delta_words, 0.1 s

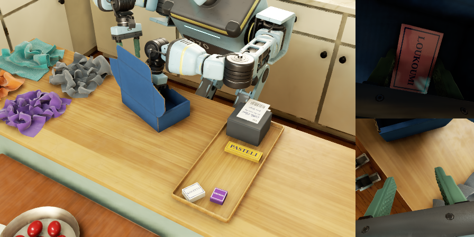R -197 868 1389, 8 93 -36, -79 -16 -59, 60. L -121 966 1237, -19 97 -17, -65 0 76, 54. Base. Camera 987, -1 65 76, 100 1 0

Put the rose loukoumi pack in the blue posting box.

R right 0 L right 0 open 15 B500500500
